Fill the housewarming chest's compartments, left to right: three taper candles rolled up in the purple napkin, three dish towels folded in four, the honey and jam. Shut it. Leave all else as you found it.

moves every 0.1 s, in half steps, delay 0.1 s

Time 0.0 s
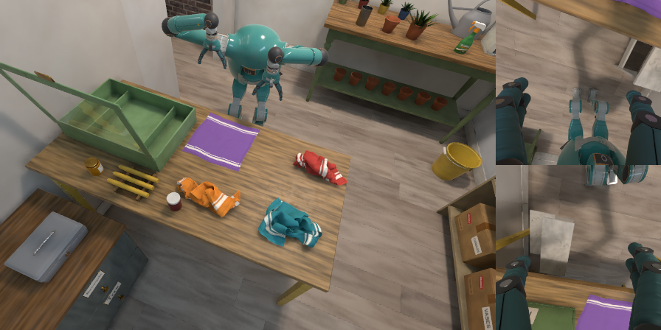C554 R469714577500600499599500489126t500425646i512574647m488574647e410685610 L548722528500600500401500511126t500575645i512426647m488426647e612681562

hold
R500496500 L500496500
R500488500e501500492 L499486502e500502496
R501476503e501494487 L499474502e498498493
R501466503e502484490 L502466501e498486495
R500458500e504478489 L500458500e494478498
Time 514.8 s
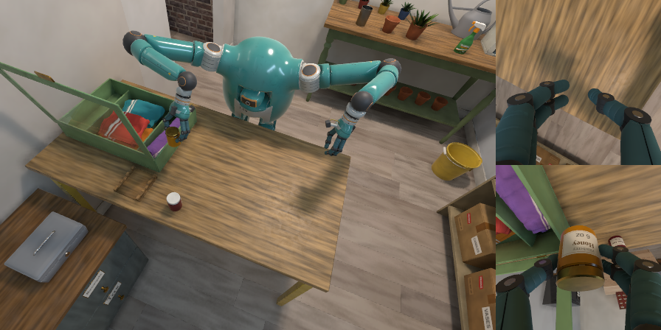C554 R439705432471586459582500442048t500468645i512533646m488533646e399649502 L604698419479596483498517598025t500522646i512480647m488479646e663645488

R461496524500516500500
R486498508
R500498500
hold
R497498503500502500500
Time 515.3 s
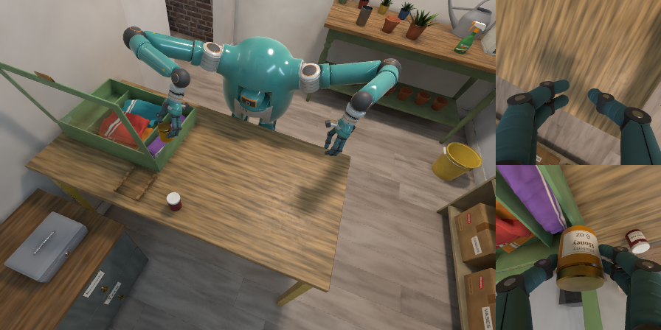C554 R431705437467586462576500435048t500468645i512533646m488533646e397649510 L604698419479596483498517598025t500522646i512480647m488479646e663645488

R470498516500510500500
R444498530500520500500
R431498536500526500500
R426498536500530500500
R425498533500530500500
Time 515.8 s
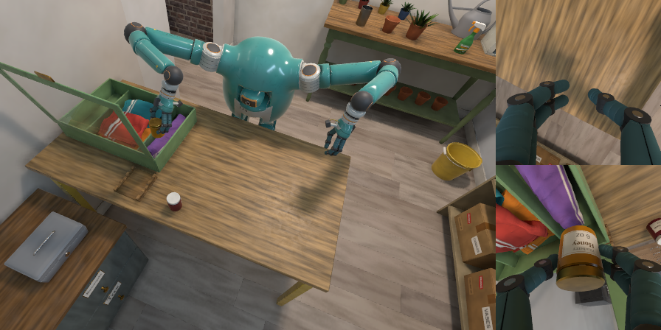C554 R420704443462586467565500424048t500468645i512533646m488533646e396649518 L604698419479596483498517598025t500522646i512480647m488479646e663645488

R426500532502530501500
R427500530501530503500
R427500530499530502500
R426500532500530500500
R424500531500530500500
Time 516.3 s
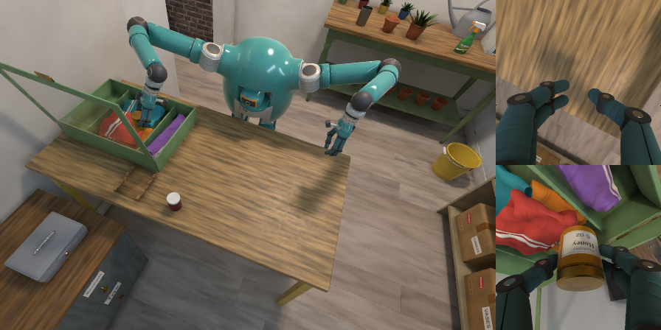C554 R399705452454586479541500409048t500468645i512533646m488533646e396649530 L604698419479596483498517598025t500522646i512480647m488479646e663645488

R425500529500530500500
R427498530499528502500
R427498530499530502500
R427500530500530500500
R425502529500530500500
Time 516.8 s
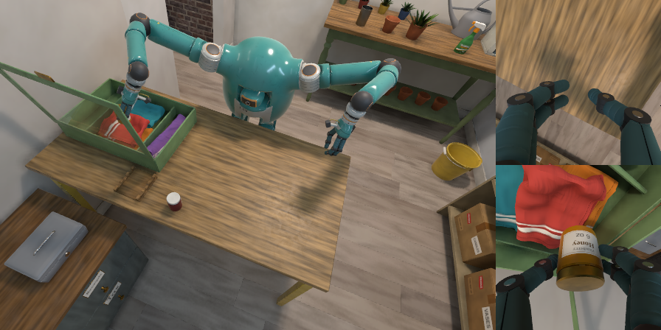C554 R379705461450586493515500401048t500468645i512533646m488533646e397648537 L604698419479596483498517598025t500522646i512480647m488479646e663645488

R425502529500528500500e499506508
R427504530499524502500
R427504530499522502500
R426508532500520500500
R425510529500518500500
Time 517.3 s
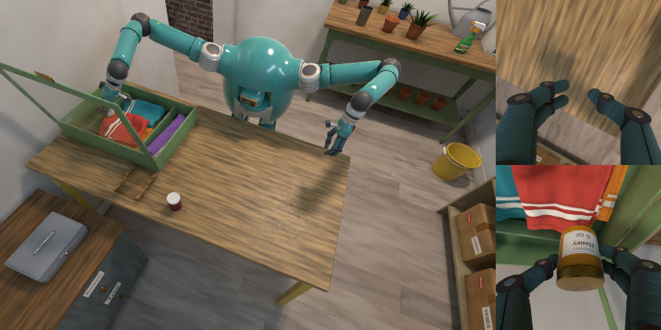C554 R359706469450586504491500400048t500468645i512533646m488533646e397649539 L604698419479596483498517598025t500522646i512480647m488479646e663645488

R425510529499518502500
R427510528499518502500
R427508528500520500500
R427510530500520500500
R425510529499518502500
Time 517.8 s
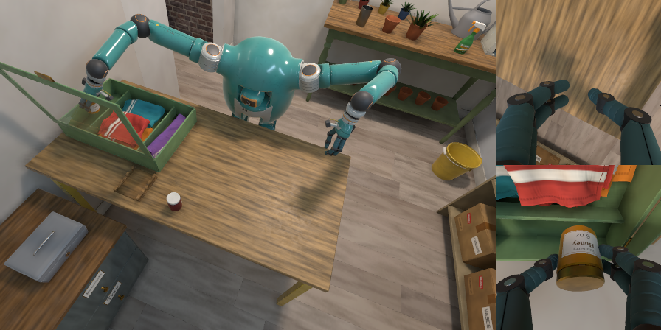C554 R339709477452587513473500404048t500468645i512533646m488533646e396649537 L604698419479596483498517598025t500522646i512480647m488479646e663645488

R430508527499516502500
R458504516500510500500
hold
hold
R502498501499500502500
